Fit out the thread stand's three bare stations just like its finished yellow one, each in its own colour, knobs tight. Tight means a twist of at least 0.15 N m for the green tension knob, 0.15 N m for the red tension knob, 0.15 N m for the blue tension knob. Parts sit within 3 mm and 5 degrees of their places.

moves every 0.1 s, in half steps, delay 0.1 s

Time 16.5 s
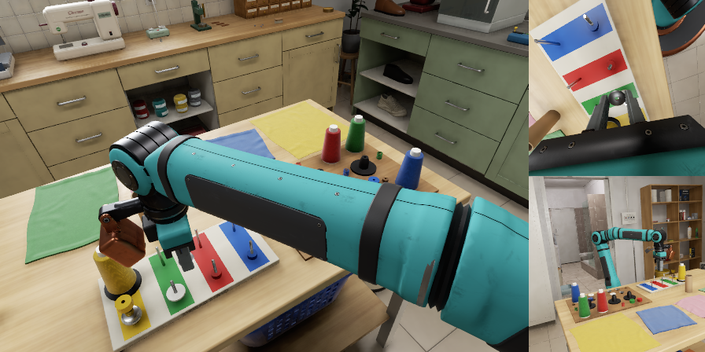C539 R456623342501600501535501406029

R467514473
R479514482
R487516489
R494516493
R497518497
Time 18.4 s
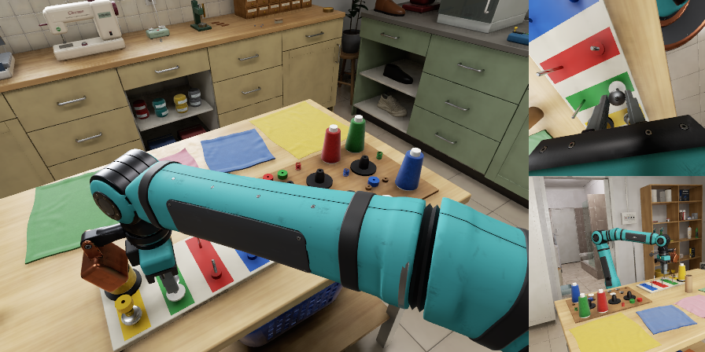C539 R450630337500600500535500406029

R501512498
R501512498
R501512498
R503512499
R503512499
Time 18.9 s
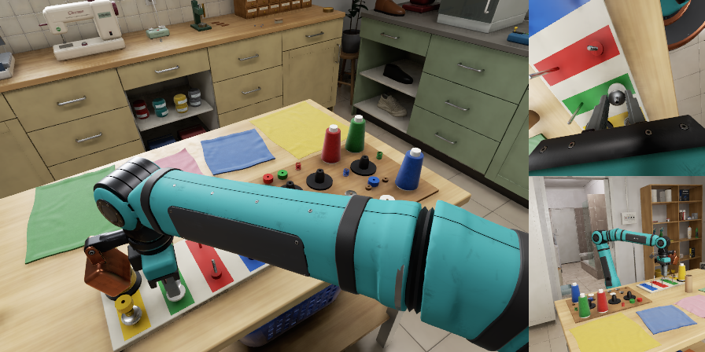C539 R450634337500600500535500406029

R503512499
R501512498
R501512498
R500512500
R502512501
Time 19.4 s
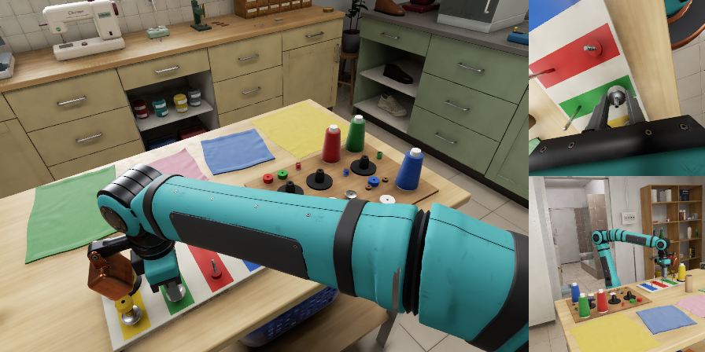C539 R450637337500600500535500406029

R502510501
hold
hold
hold
R501500498500500500513
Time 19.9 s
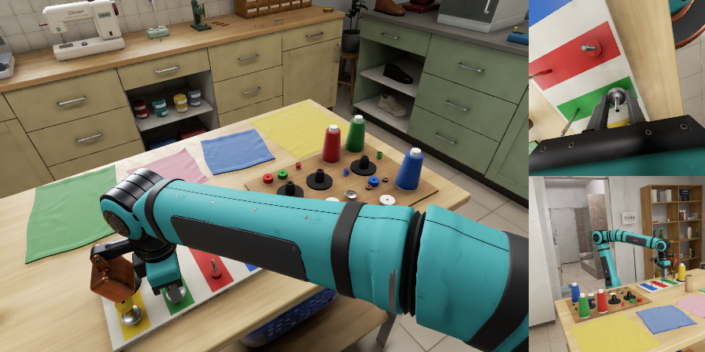C539 R450639337500600500535500406029

hold
hold
hold
R503490499
R504474500
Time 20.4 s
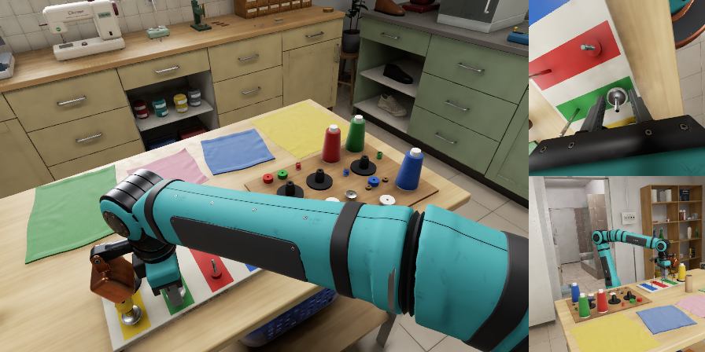C539 R450639337500600500535500406042

R518454509
R543432529
R577428552
R605438574
R623456587
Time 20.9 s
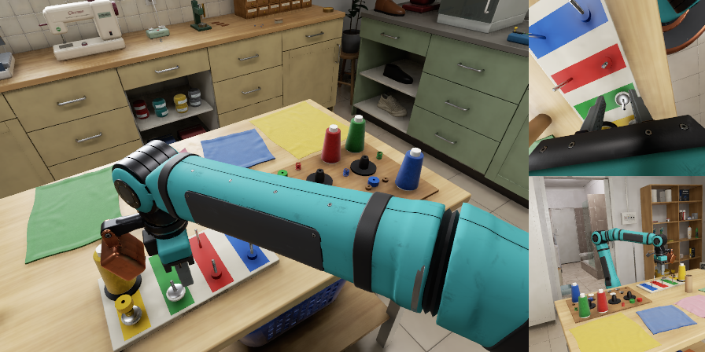C539 R458628343500600500535500406042

R629474589
R631488590
R629498589
R629504589
R629512589
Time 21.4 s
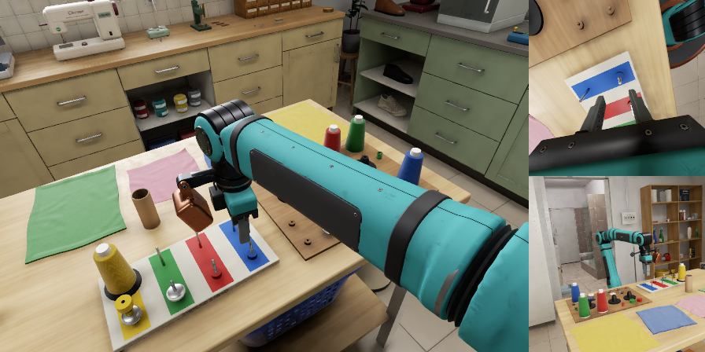C539 R484624362499600499535500406042

R633518591
R633524591
R629530589
R615534580
R593538565
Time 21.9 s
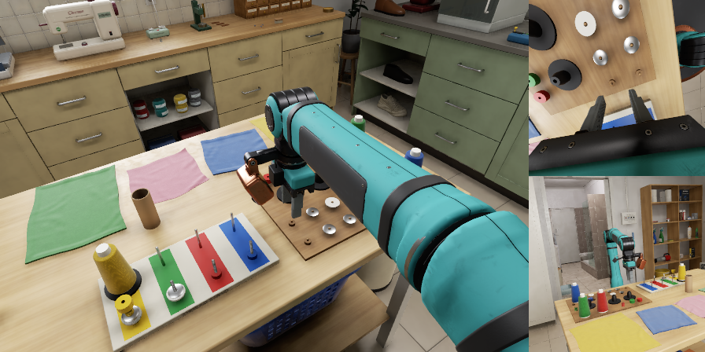C539 R511628381499600500535500406042

R567534544
R541530526
R523526513
R511522506
R504518501
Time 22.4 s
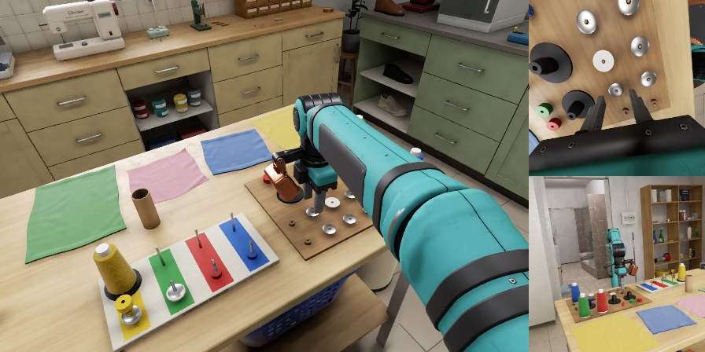C539 R522635389500600500535500406042

R501512498
R501506498
hold
hold
hold
R501508498
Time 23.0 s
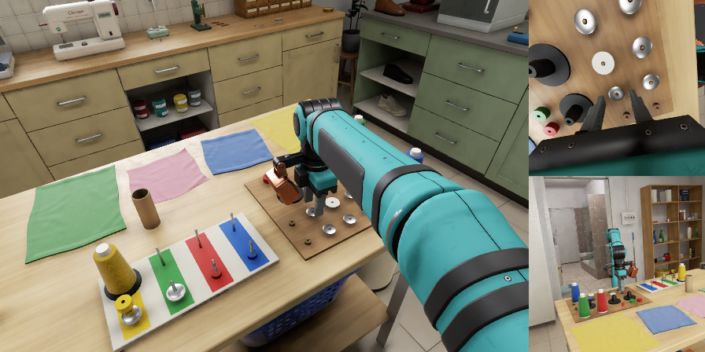C539 R523638389500600500535500406042

R501516498
R501522498
R501520498
hold
R501506498
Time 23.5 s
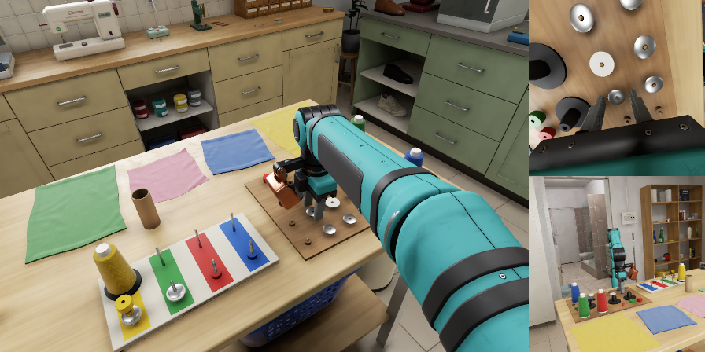C539 R523641389500600500535500406042

hold
hold
hold
R500498500500500500477
hold
hold
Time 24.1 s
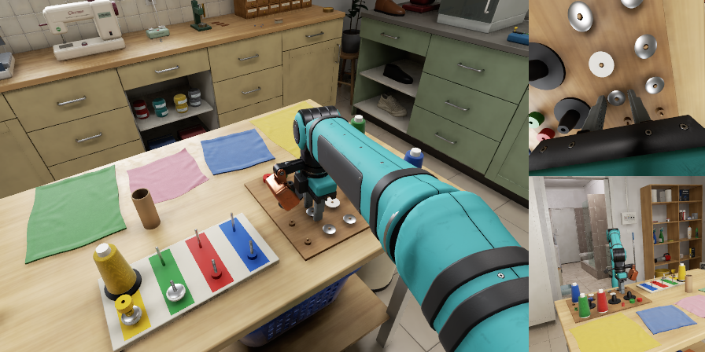C539 R523642389500600500535500406029

hold
R501496498
R501484498
R498470495
R479454482
R456442464
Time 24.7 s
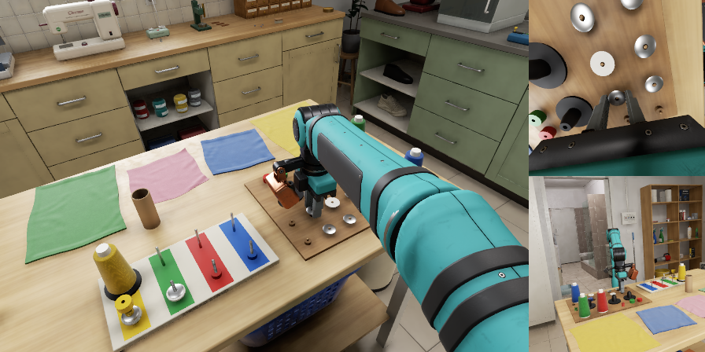C539 R522640389500600500535500406029

R424438442
R396442423
R379452412
R373460406
R373468406
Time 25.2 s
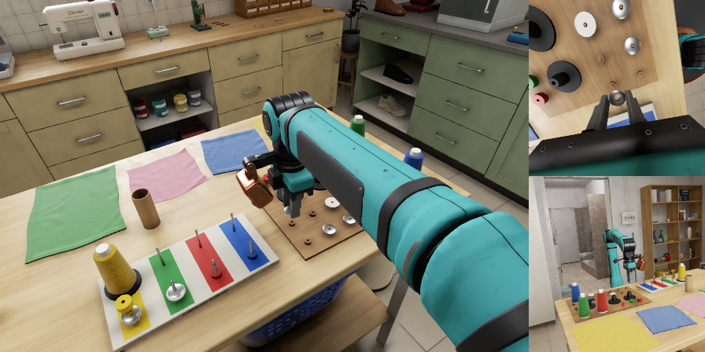C539 R506628378501600501535500406029

R375474406
R375478406
R375484406
R376488409
R380494410
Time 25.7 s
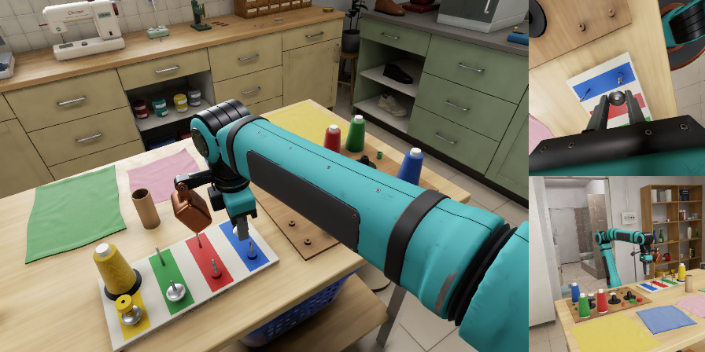C539 R479623358501600501535501406029

R391498419
R405502428
R425506444
R441510457
R459512468
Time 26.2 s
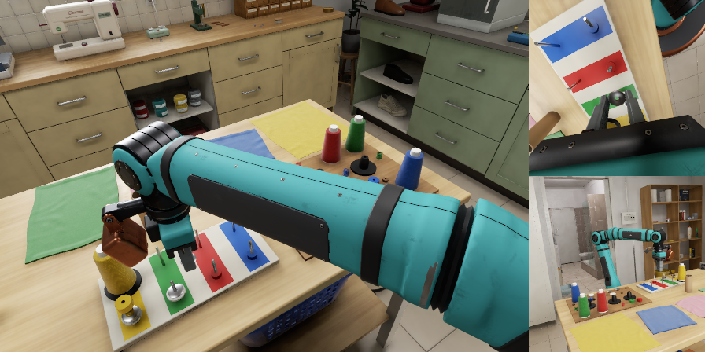C539 R457623342501600501535500406029

R470512476
R480514484
R488514491
R494516493
R500516496
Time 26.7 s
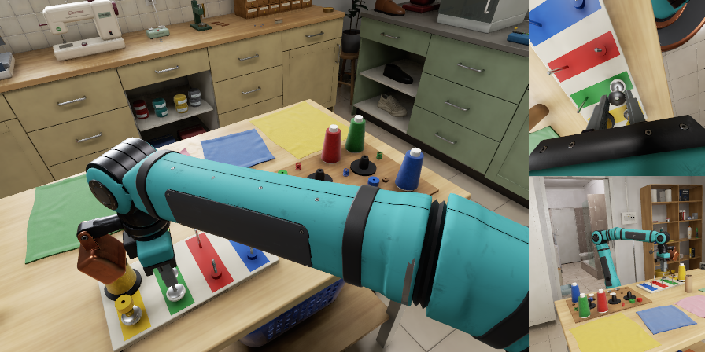C539 R450626338500600500535500406029

R501514498
hold
R500504500
hold
hold
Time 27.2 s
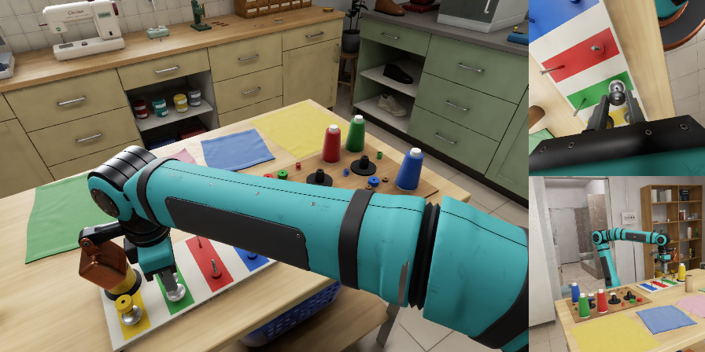C539 R450629337500600500535500406029

R503498499
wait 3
R503504499
R503508499
R503512499
R501512498
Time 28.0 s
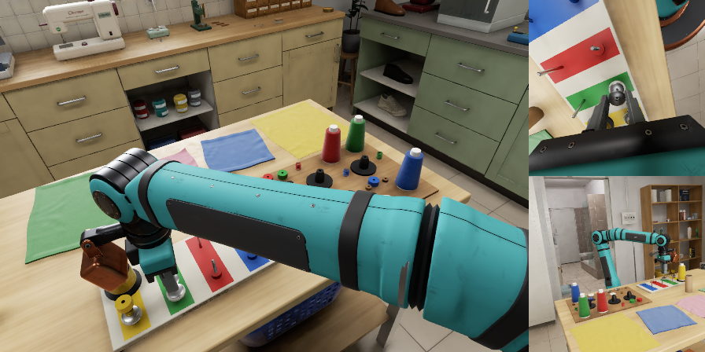C539 R450630337500600500535500406029

R501512498
R501510498
R503510499
R503510499
R502512501
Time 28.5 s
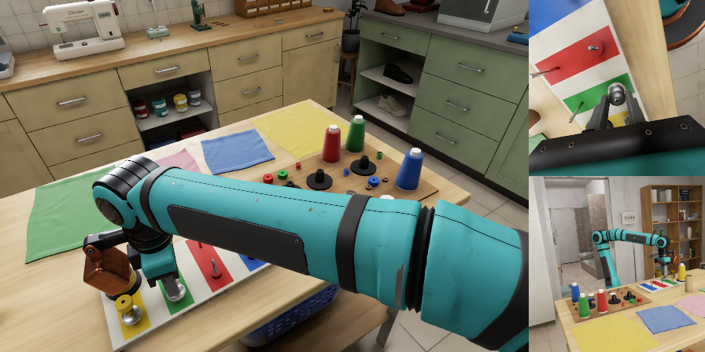C539 R450633337500600500535500406029

R500512500
R501512498
R501512498
R503512499
R503512499
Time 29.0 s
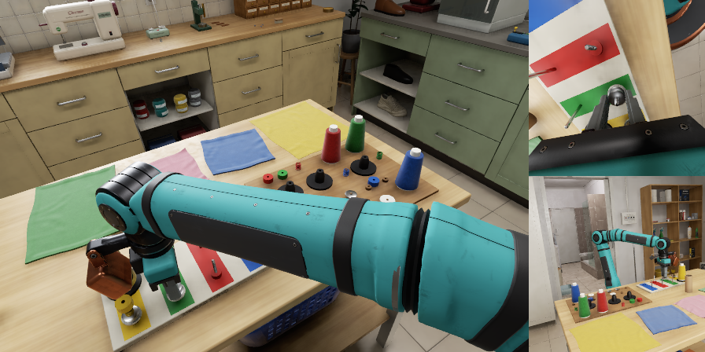C539 R450636337500600500535500406029

R503510499
R501508498
hold
hold
R503502499500500500510
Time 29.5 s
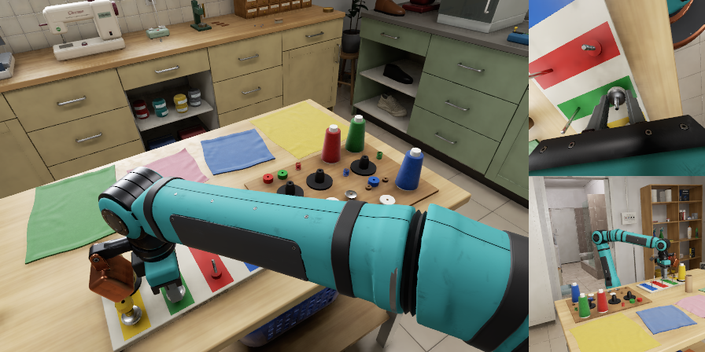C539 R450638337500600500535500406029

R503502499500500500508
R502498501
R501484498
R503468499
R511446506
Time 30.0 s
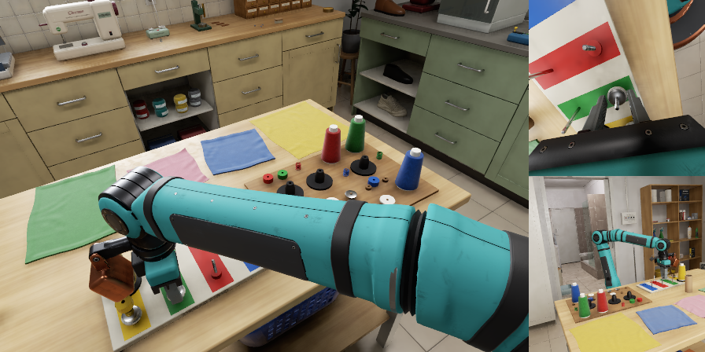C539 R450637337500600500535500406037

R525430518500502500500
R556424544500504500500
R587430571500506500500
R610444589500508500500
R622456598500508500500
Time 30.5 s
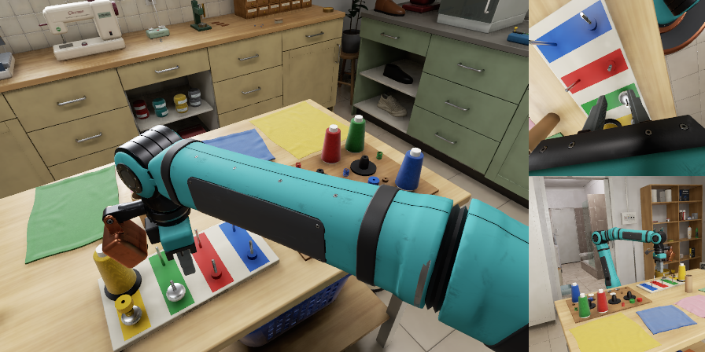C539 R460623346500600500533500406037

R626468600501508498500
R624474602503508499500
R626480601503508497500
R626484601503510497500
R630488604501510496500
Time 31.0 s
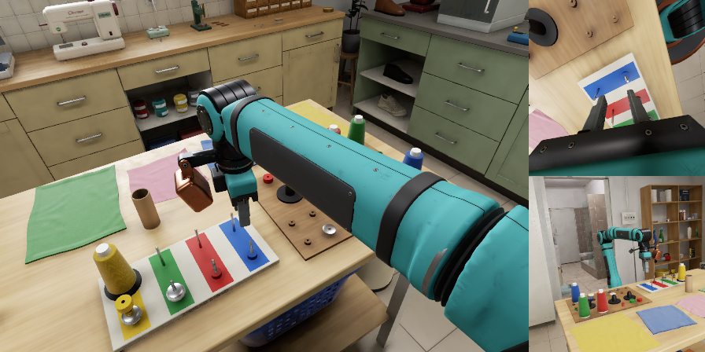C539 R486617367499600500527500404037

R632492607501510498500
R635494609501508498500
R638498610502508499500
R638500612503508497500
R637502610503510497500
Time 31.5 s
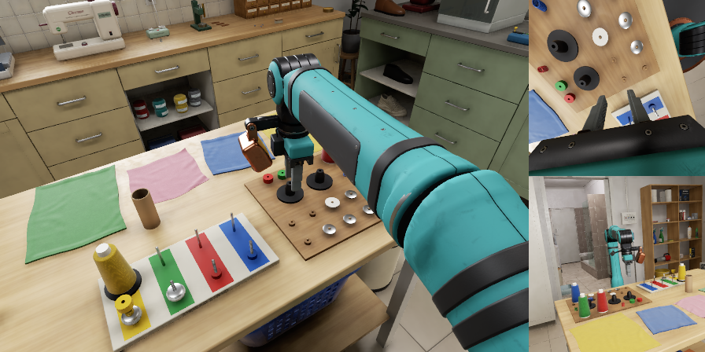C539 R513616390498600499521500402037

R636506610501510496500
R638510610501510496500
R637512611500508498500
R636516609500508498500
R635520609502508498500
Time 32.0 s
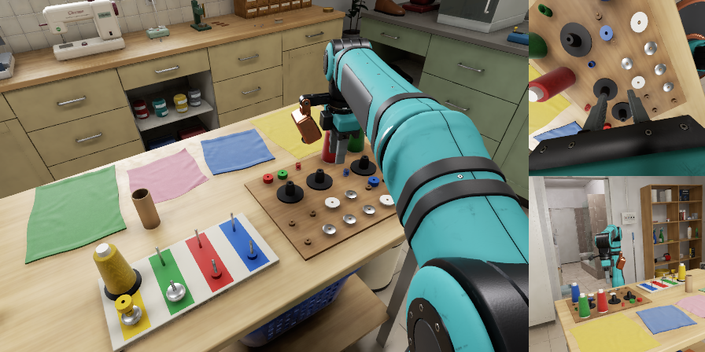C539 R542617413499600500514500401037

R634526609503510496500
R630532605502508496500
R622540598500508498500
R606546585500506498500
R583548565500506498500
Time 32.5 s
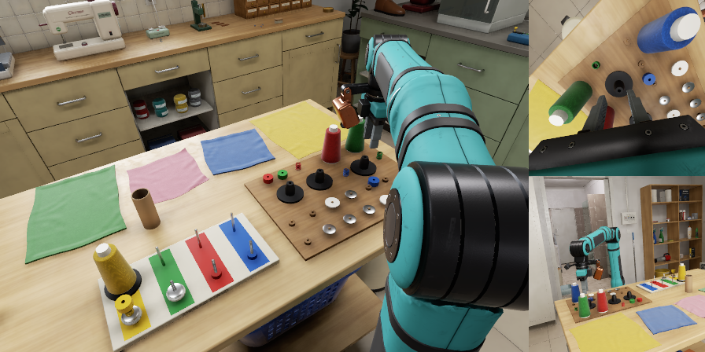C539 R569624436499600500508500400037

R557544545
R534540526
R517534513
R508528504
R502520500
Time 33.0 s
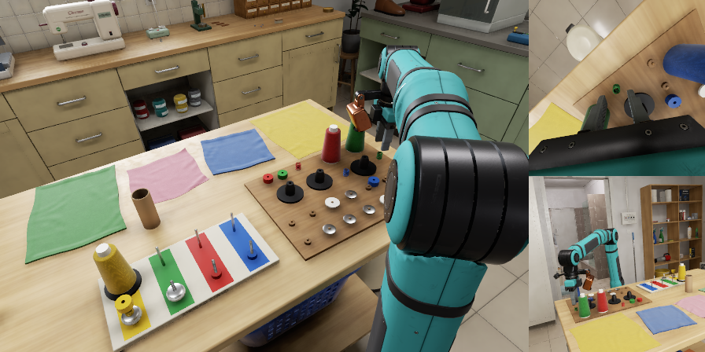C539 R579633444500600500506500400037

R500512498
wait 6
R500496496
hold
hold
R498504496
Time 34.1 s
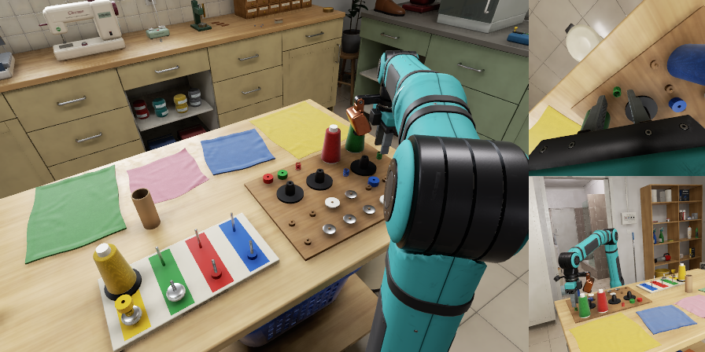C539 R579635444500600500506500400037

R498512496
R498522496
R500528496
R500526498
R500520498
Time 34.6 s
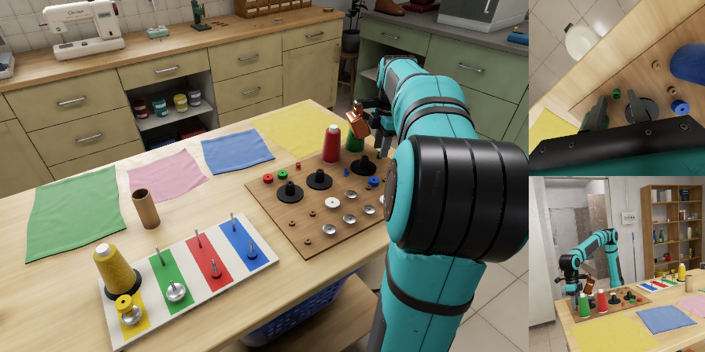C539 R578639444500600500506500400037

hold
hold
hold
hold
R500498498500500500472
hold
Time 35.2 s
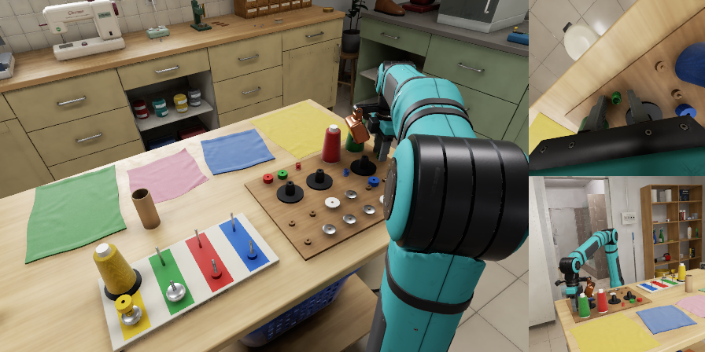C539 R578642444500600500506500400037

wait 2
R500496496
hold
R500488496
R500474498
R494452494
